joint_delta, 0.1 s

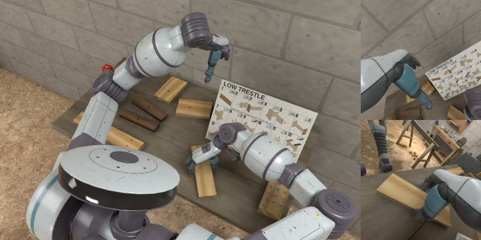R joints 103 35 -90 105 107 -65 -64, 564 29 20, 0 0 -100, -58 81 0, 68, tips 21 13 153, 31 101 154, 7 102 154. L joints 112 28 -47 104 54 -113 53, 751 78 448, 0 0 -100, -100 0 0, 119, tips 22 14 152, 30 -130 154, 6 -130 154. Torso joints 410. Base. Camera -73 -300 1222, 53 36 -77, 51 -86 -4

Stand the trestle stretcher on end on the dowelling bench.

R501500500501500499501485t505555485i499463492m500480496 B500500500
